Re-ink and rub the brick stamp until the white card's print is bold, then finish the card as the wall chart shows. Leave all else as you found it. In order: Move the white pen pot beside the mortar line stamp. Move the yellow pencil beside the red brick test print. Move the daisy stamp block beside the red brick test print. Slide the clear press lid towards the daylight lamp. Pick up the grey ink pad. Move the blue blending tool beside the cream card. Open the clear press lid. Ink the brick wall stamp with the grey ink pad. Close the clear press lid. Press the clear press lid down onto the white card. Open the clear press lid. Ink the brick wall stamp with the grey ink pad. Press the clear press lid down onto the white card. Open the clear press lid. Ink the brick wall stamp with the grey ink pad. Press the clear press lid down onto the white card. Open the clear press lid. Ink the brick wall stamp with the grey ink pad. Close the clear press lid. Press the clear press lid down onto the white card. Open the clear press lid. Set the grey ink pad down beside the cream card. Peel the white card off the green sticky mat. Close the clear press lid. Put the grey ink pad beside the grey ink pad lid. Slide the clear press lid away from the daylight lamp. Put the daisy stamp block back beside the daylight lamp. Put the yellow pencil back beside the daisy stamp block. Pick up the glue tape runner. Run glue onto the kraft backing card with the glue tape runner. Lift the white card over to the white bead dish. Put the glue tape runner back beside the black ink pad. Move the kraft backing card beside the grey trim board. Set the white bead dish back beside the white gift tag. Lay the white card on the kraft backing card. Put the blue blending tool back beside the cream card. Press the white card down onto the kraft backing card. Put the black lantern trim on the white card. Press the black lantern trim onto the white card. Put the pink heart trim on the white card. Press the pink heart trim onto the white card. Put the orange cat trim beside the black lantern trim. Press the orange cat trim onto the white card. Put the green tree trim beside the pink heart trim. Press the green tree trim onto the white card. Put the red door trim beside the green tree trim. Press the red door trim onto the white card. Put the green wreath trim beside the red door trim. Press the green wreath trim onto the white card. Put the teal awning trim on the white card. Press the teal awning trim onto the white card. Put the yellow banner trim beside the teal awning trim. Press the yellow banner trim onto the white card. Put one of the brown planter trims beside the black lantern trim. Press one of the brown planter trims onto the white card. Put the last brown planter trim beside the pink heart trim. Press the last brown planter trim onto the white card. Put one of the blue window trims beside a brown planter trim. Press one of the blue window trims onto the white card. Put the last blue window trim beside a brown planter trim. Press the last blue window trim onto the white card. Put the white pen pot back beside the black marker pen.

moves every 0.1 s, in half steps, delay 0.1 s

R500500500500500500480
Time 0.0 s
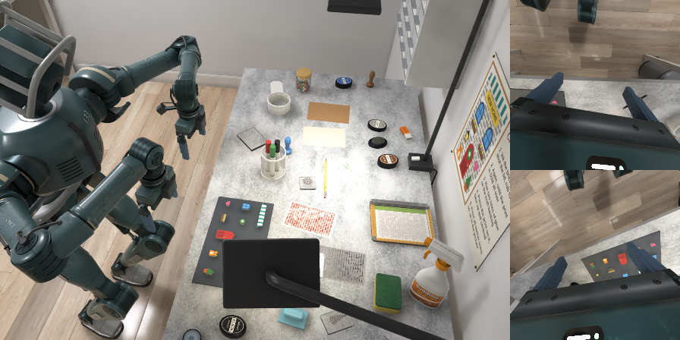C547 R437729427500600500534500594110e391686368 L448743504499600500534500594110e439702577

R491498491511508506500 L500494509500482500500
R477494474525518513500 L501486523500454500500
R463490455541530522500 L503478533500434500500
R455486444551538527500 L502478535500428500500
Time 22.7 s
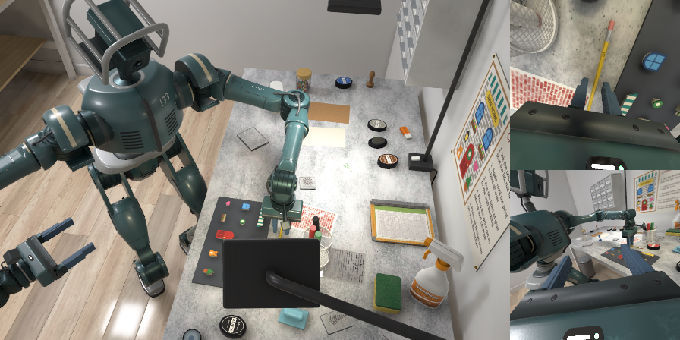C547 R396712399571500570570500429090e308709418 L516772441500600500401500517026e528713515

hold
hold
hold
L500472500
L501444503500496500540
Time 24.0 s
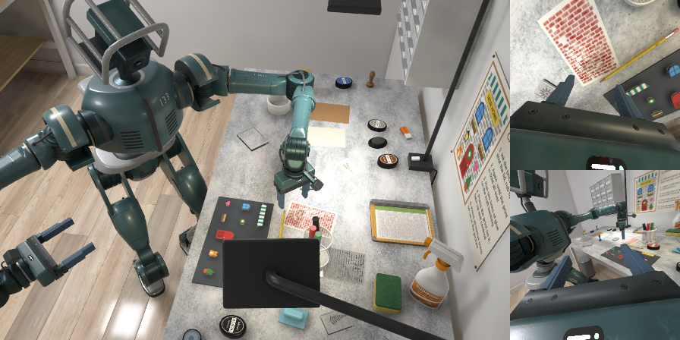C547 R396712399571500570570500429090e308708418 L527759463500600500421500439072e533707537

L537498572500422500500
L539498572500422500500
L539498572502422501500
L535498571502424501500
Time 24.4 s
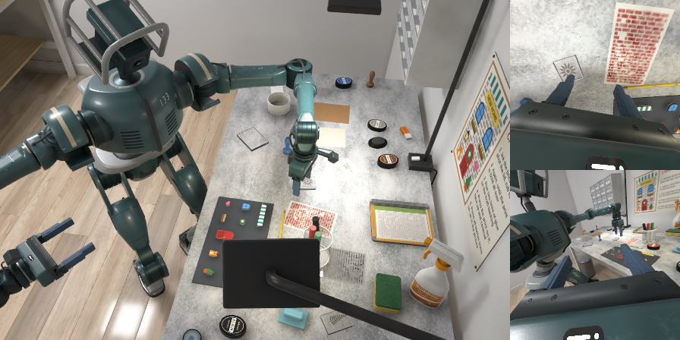C547 R396712399571500570570500429090e308708418 L534759478500600500466500406072e532708553

L530498559500436500500
L522498543500452500500
L511500522500474500500
hold
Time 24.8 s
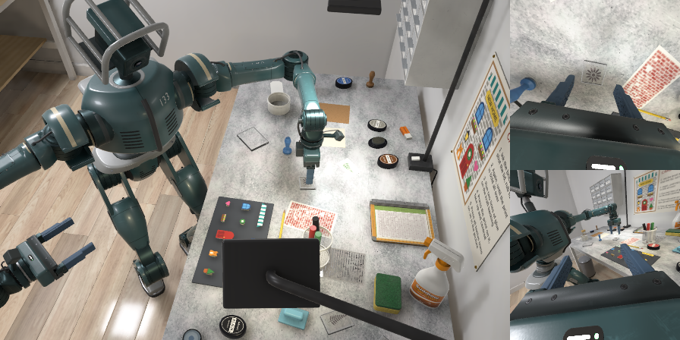C547 R396712399571500570570500429090e308708418 L539758488500600500502500400072e530707562

L500500500
hold
hold
L500522500500500500496
L500542500
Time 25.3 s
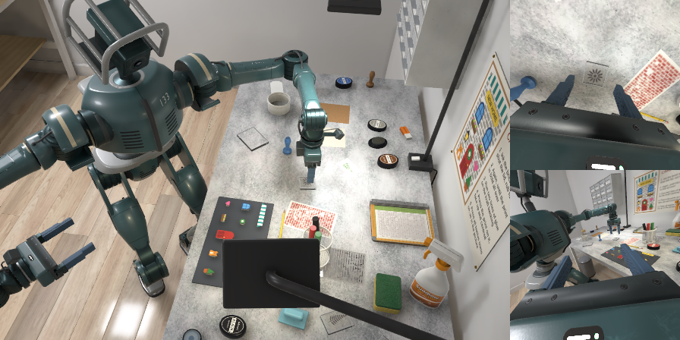C547 R396712399571500570570500429090e308708418 L539760488500600500502500400070e530708562

L500550500
L498544499500502500500
L498540499
L500534500
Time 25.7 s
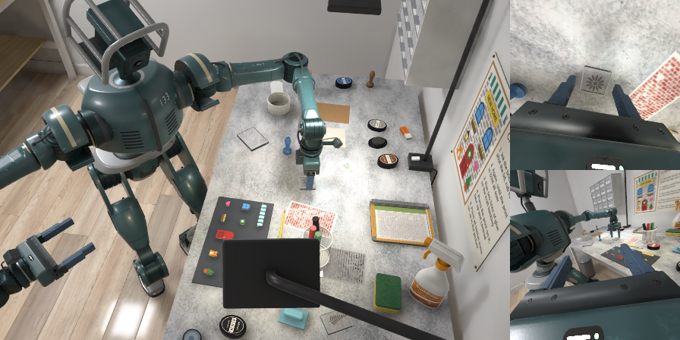C547 R396712399571500570570500429090e308708418 L539769488500600500501500400068e530710562

L500518500
L500506500
hold
L500500500500500500495
hold
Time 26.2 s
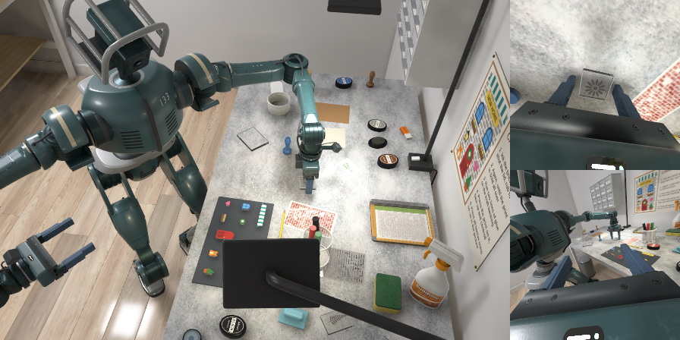C547 R396712399571500570570500429090e308708418 L539772488500600500501500400068e530711562

L500500500500500500495
L500500500500500500495
L500500500500500500495
L500500500500500500495
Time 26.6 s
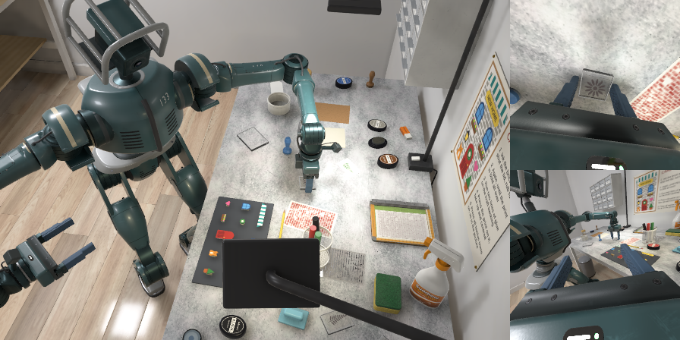C547 R396712399571500570570500429090e308708418 L539772488500600500501500400056e530711562

L500500500500500500495
L500500500500500500495
hold
hold
L500500500500500500495
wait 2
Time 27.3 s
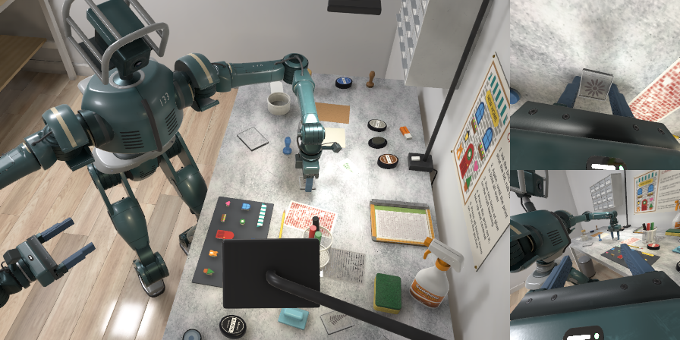C547 R396712399571500570570500429090e308708418 L539772488500600500501500400051e530711562

L501478498
L501460494e503486490
L499462468500502500500e508486468
L498478440502504501500
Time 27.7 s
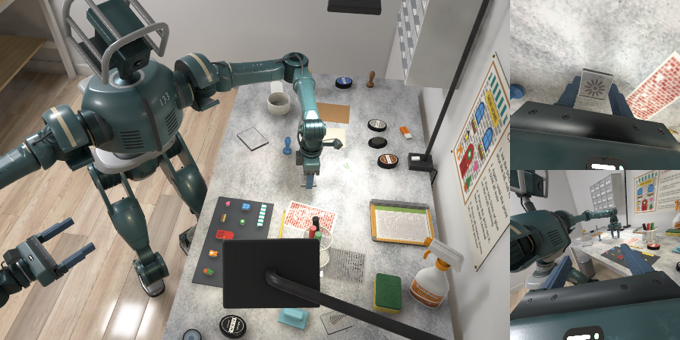C547 R396712399571500570570500429090e308708418 L539766485500600500501500400051e531709559

L497490419502506501500
L498496406500508500500
L499500404498508499500
L499500404498508499500
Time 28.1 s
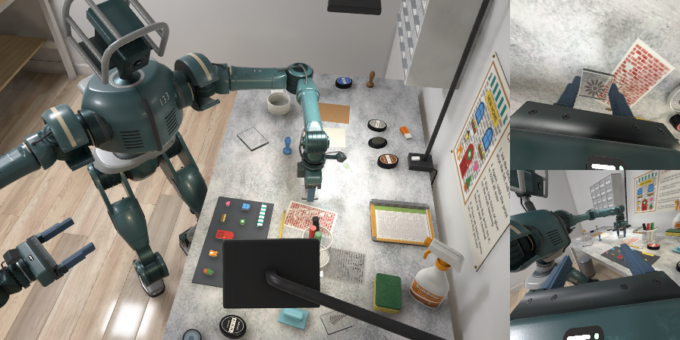C547 R396712399571500570570500429090e308708418 L539765466499600501496501400051e533710541

L498502413498506499500
L498506427498506499500
L499518454
L500530482
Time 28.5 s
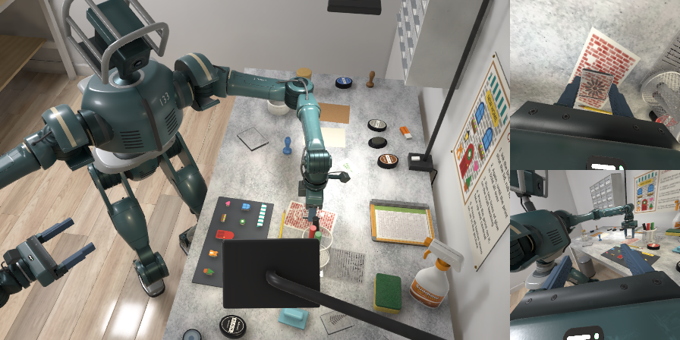C547 R396712399571500570570500429090e308708418 L539766451500600500492500400051e531711526

L501532498
L500524500
L500512500
hold
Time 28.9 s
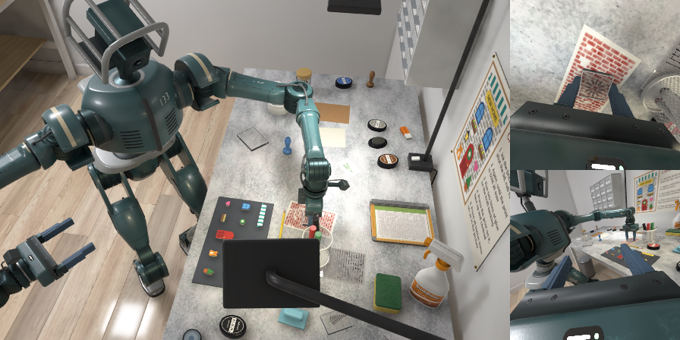C547 R396712399571500570570500429090e308708418 L539772451500600500492500400051e531713525

hold
hold
L500500500500500500517
hold
hold
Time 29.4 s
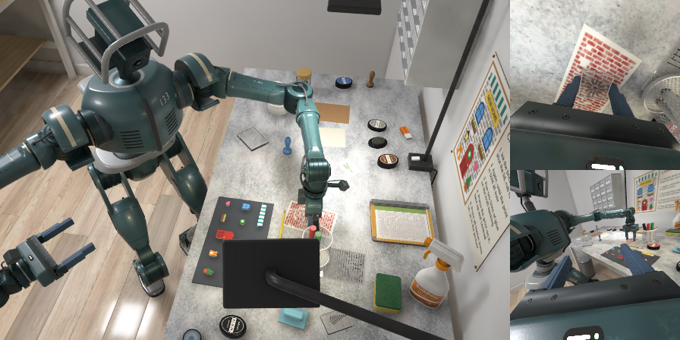C547 R396712399571500570570500429090e308708418 L539772451500600500492500400062e531713525

hold
hold
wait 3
L500476500
L504450502500500500512
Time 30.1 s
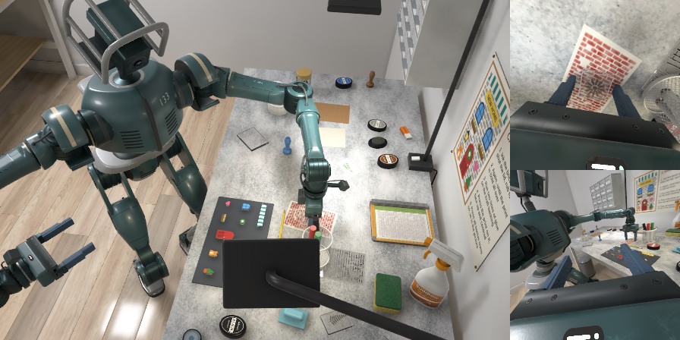C547 R396712399571500570570500429090e308708418 L539770451500600500492500400068e531712525

L526436507500500496500
L550440513499502488500
L577454518499502481500
L593468522498502478500
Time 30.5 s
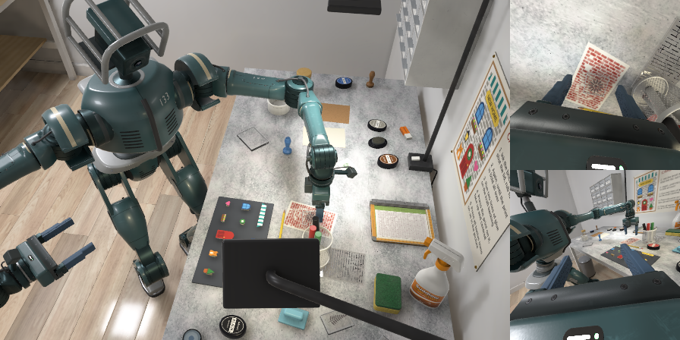C547 R396712399571500570570500429090e308708418 L548758453507600500491500400080e531707527

L604478517497502476500
L605484506497502471500e499484502
L606488493496502469500
L606492484496502469500
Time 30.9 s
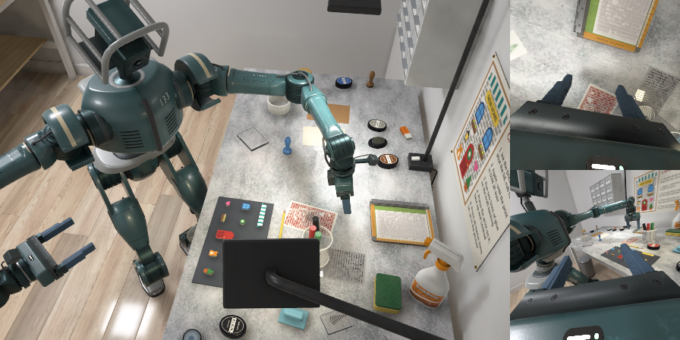C547 R396712399571500570570500429090e308708418 L570754455526596497489500401080e531704528

L609494478496502469500
L605494477496502469500
L598494477496502469500
L587494481495502470500
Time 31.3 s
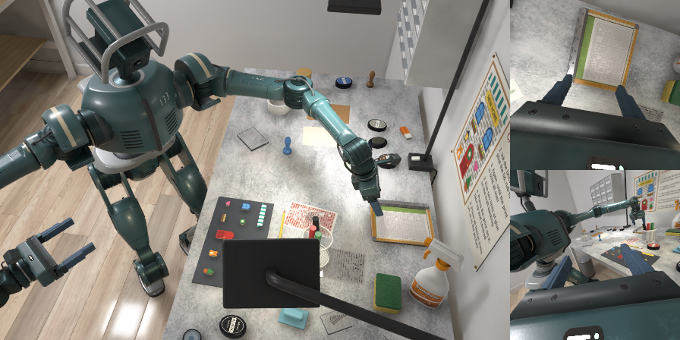C547 R396712399571500570570500429090e308708418 L592753451546588495488501401080e529705519

L569496485496502478500
L550498488497502485500
L525500491
L507500495500500496500
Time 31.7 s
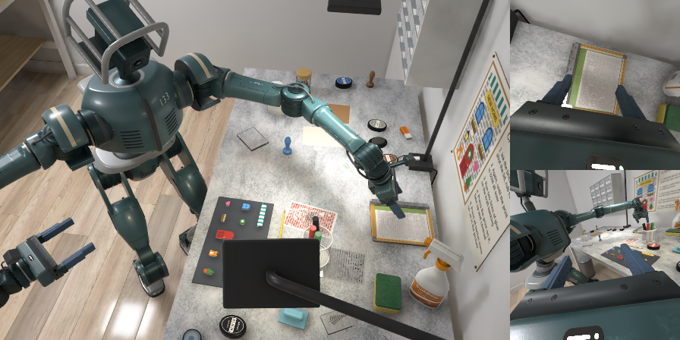C547 R396712399571500570570500429090e308708418 L603752449556583493487500401080e527706513

hold
hold
hold
hold
L501522498500500500496
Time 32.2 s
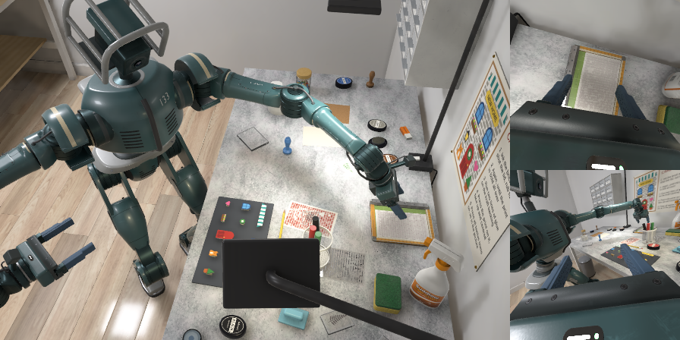C547 R396712399571500570570500429090e308708418 L603752449557582493487501401080e527706513

L502544496
L500556496497500501500
L500552496
L500542496
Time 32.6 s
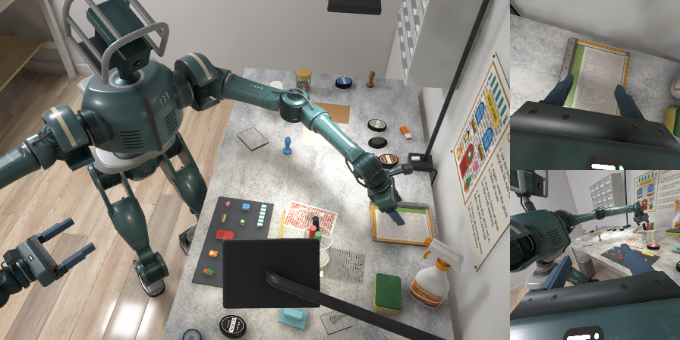C547 R396712399571500570570500429090e308708418 L604762448557582492487499401076e527711512

L500532496
L499524497
L499522502
L500514500
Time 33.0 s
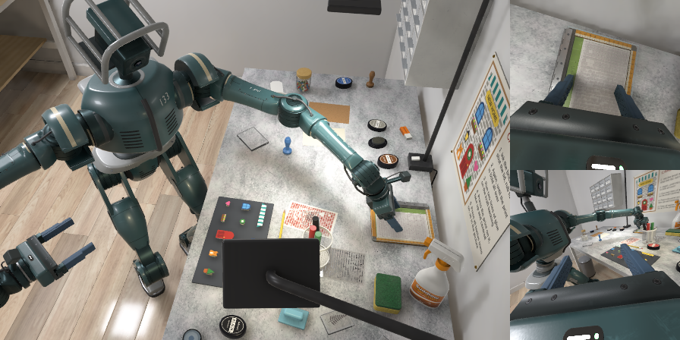C547 R396712399571500570570500429090e308708418 L604767448557582492487499401076e526713510

hold
hold
L495512518
L490512536499502502500
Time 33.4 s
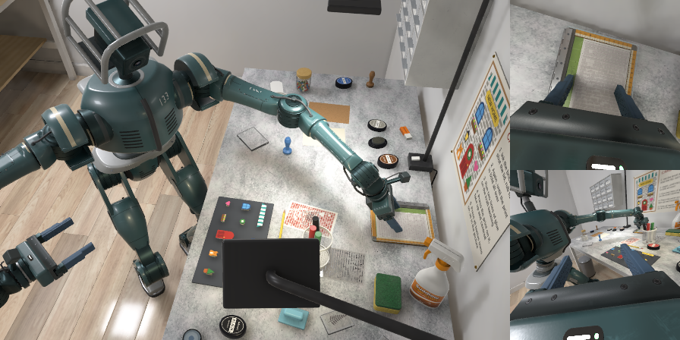C547 R396712399571500570570500429090e308708418 L603767448557581492487500401076e526713512

L489512551500504504500
L488512552500504504500
L487512550500504504500
L484512551500504504500
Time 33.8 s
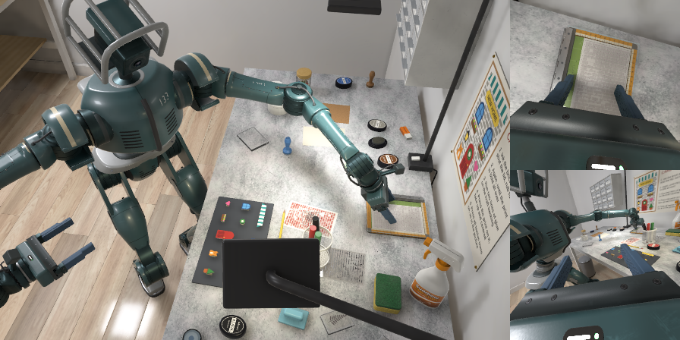C547 R396712399571500570570500429090e308708418 L600767458556582490483500401076e531712526

L481512549499504506500
L477512547501504507500
L478512542501504507500
L479512536501502507500
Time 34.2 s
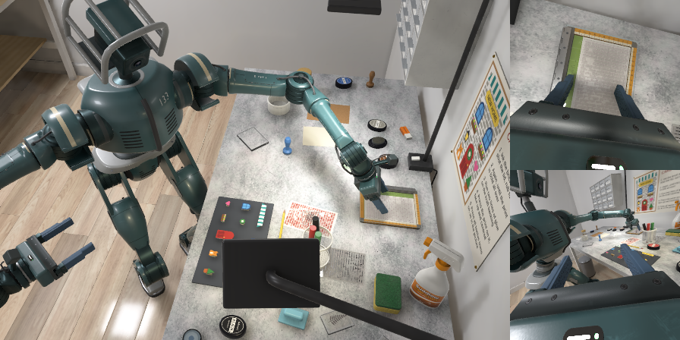C547 R396712399571500570570500429090e308708418 L596767466554583489480500402076e532711539

L484512526
L493512512500500504500
hold
hold
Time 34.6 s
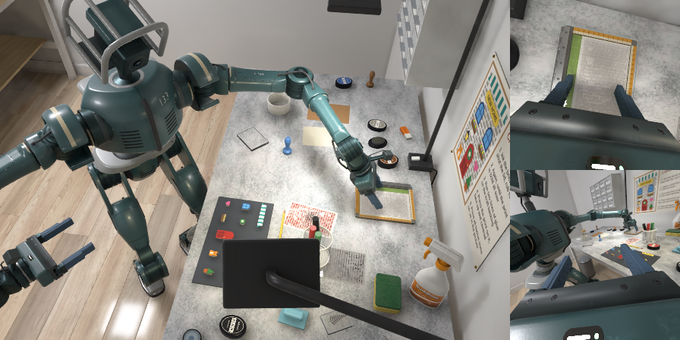C547 R396712399571500570570500429090e308708418 L594767469553584488479500402076e532711542

hold
L484512512502504505500
L468512522503508506500
L457512522504512509500
L454512519504514509500
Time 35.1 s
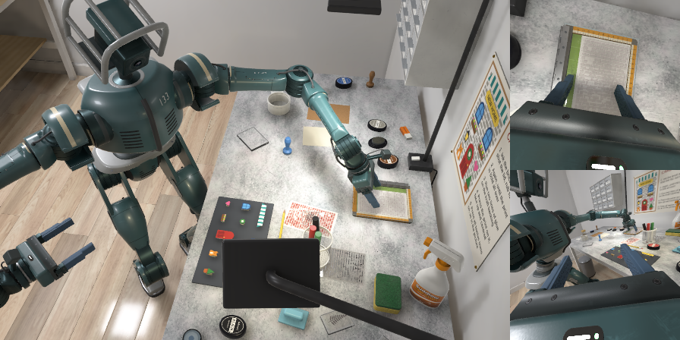C547 R396712399571500570570500429090e308708418 L590767471551585487475500403076e532710547

L453512516504512509500
L451512515504510509500
L452512513504510509500e498494521
L452512513505508507500e497494523
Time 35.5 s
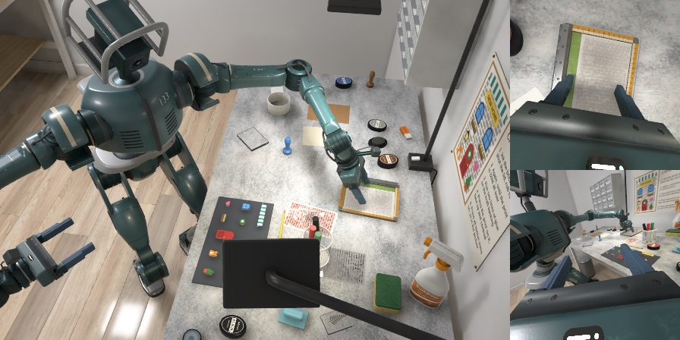C547 R396712399571500570570500429090e308708418 L581768474545588484467500405076e532710553

L452512513505508507500e497492523
L451512515505506507500e497496519
L452512518504504509500e496498520
L453512520504502509500
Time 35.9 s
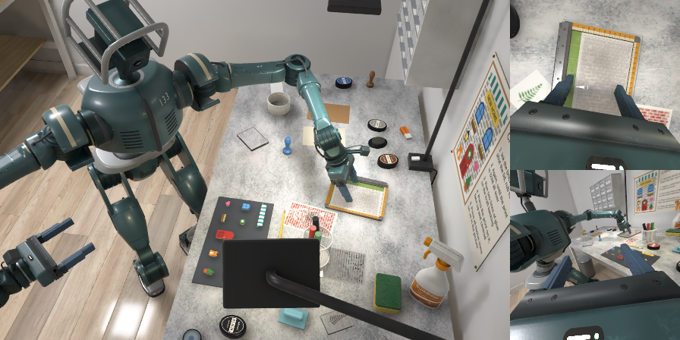C547 R396712399571500570570500429090e308708418 L571768476542589484463500407076e531708558

L455512521505502507500
L455514521505502507500
L456514520505500507500
L461514518505500507500
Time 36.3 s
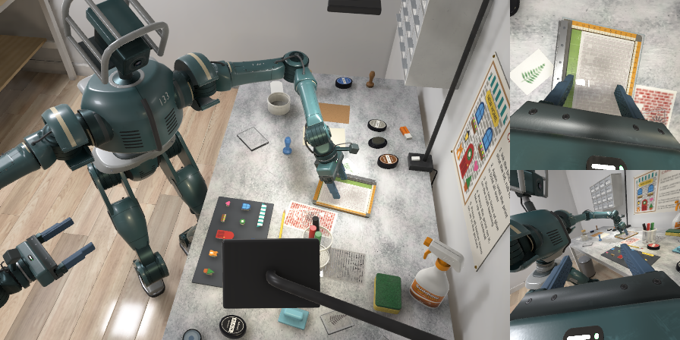C547 R396712399571500570570500429090e308708418 L562768480538591485462500408076e530708562

L473512513
hold
L495512504503500504500
hold
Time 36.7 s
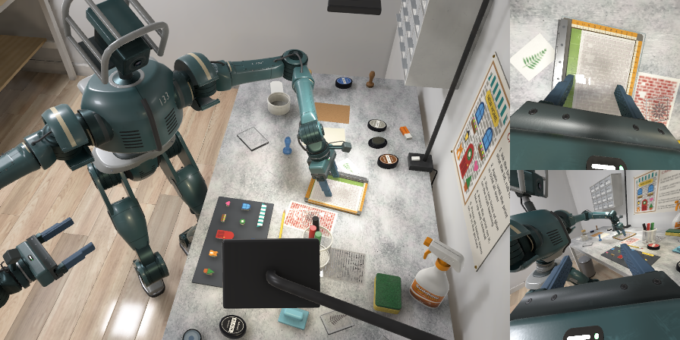C547 R396712399571500570570500429090e308708418 L558768481536592485462500408076e530708563

hold
L478512511504500505500
L457514520505502507500
L444514525506502510500
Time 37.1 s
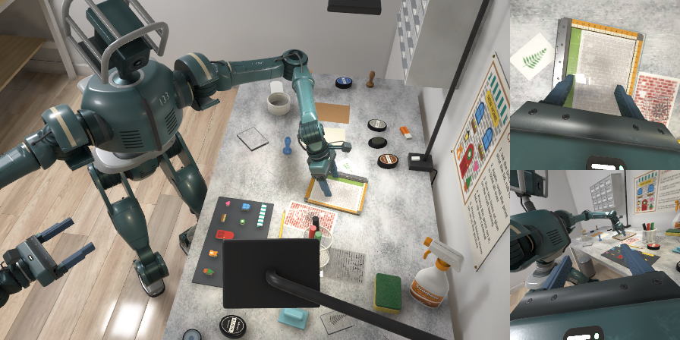C547 R396712399571500570570500429090e308708418 L556768482535593486462500408076e529708564

L444514525506500510500
L442514524506500510500
L442514524506498510500
L440514523506496510500
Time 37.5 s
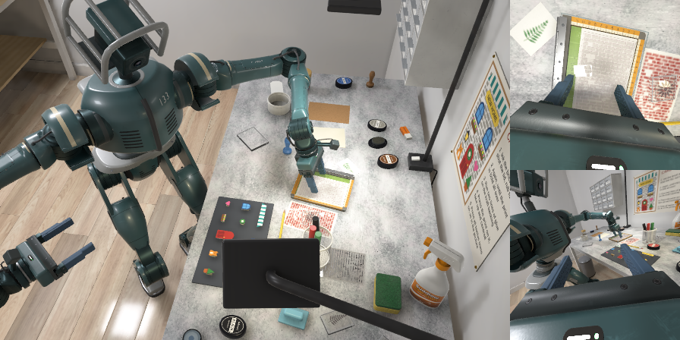C547 R396712399571500570570500429090e308708418 L545768486530595488462500408076e528708568

L442514524504492509500
L440514523504490509500
L441514521506490510500
L441514518505492512500
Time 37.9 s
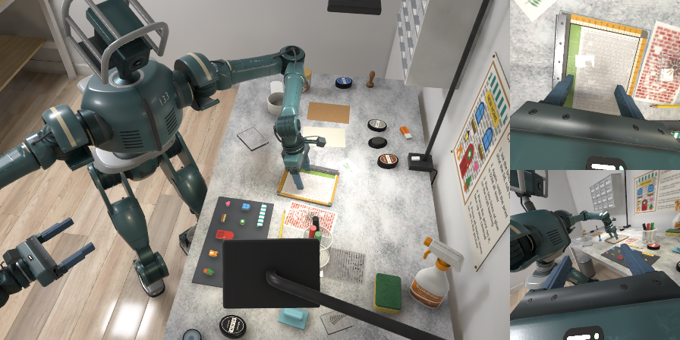C547 R396712399571500570570500429090e308708418 L533768490526596491467500406076e528708569

L441514518505492512500
L438514519504490509500
L439514517504490509500
L444514516504492509500
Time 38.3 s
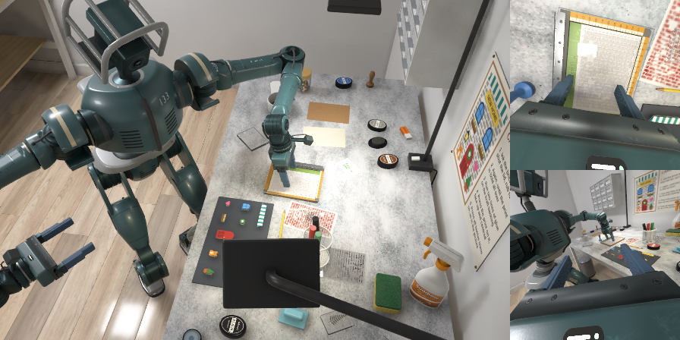C547 R396712399571500570570500429090e308708418 L522768493522597494474500404076e528708568

L453514511504494509500
L470514509
hold
hold
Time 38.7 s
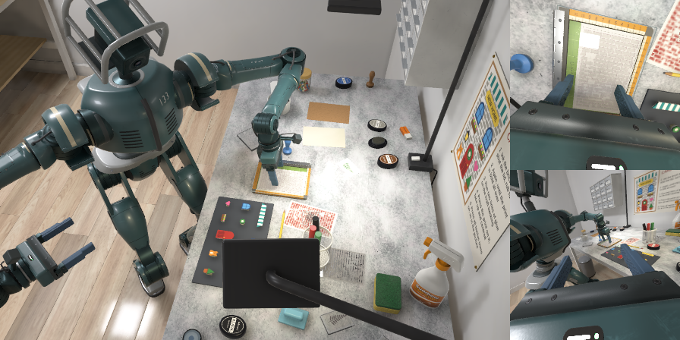C547 R396712399571500570570500429090e308708418 L514768494518598496477500403076e528709567

hold
L495486504
L502460505
L528442508
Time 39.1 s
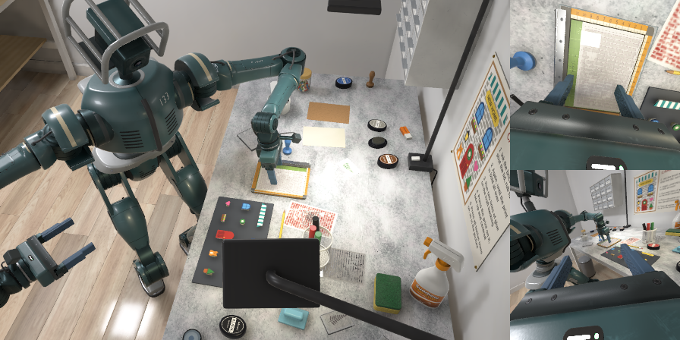C547 R396712399571500570570500429090e308708418 L514764495517598497477501403076e528708568

L555446516
L582462521
L596476524
L604482526
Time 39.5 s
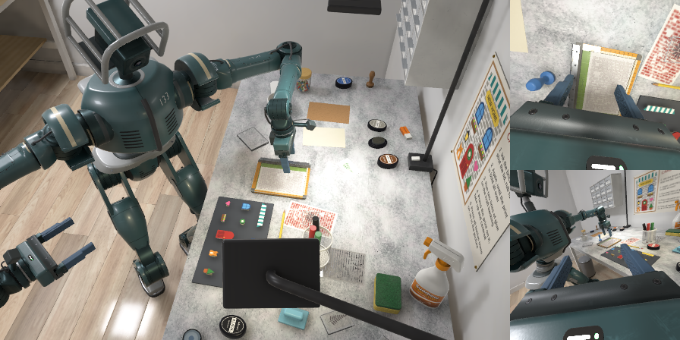C547 R396712399571500570570500429090e308708418 L529756499517599497477501403076e525706575

L605484528500498500500
L603488532
L603492536499496497500
L603496541500488496500
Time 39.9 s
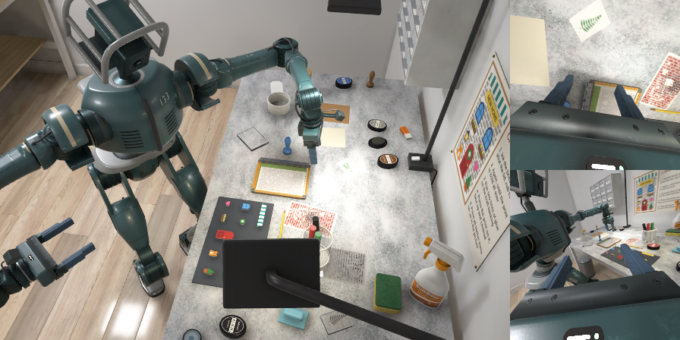C547 R396712399571500570570500429090e308708418 L551753506517599497479501402076e523706579

L601500544500482496500
L599504548498480495500
L597506552498478495500
L596508553501478494500
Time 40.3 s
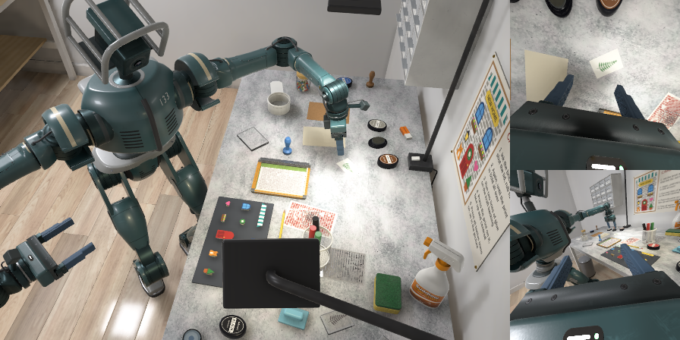C547 R396712399571500570570500429090e308708418 L572754516520598499493500400076e522706580

L595508551501480494500
L597508552498480495500
Re500502500 L594506552498480495500e512494477
L591506550501480494500
